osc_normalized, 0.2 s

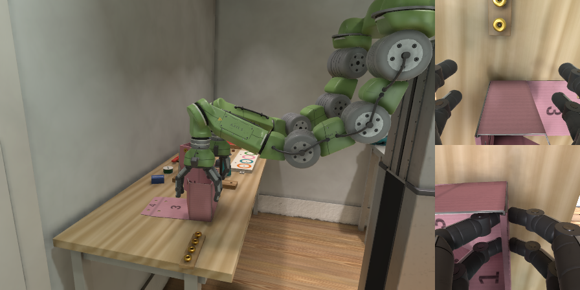R 547 -16 108, 0 0 -100, -100 0 0, 0, tips 19 -10 144, 18 6 143, -18 7 143, -18 -9 144. L 579 164 119, 1 7 -100, 100 -1 1, 104, tips 18 60 146, 18 -60 147, -18 -60 146, -18 60 147. Base. Camera 403 958 487, 14 -96 -25, -99 -15 2

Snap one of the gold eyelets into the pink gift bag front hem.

[0.000, 0.000, 0.000, 0.000, 0.000, 0.000, 1.00, 0.000, 0.000, 0.000, 0.000, 0.000, 0.000, 0.000, 0.000, 0.000, 0.000, 0.000, 0.000, -0.017, 0.137, -0.021, 0.207, -0.025, -0.083, -0.66, 0.000, 0.000, 0.000, 0.000, 0.000, 0.000, 0.000, 0.000, 0.000, 0.000, 0.000, 0.000, 0.000, 0.000, 0.000]
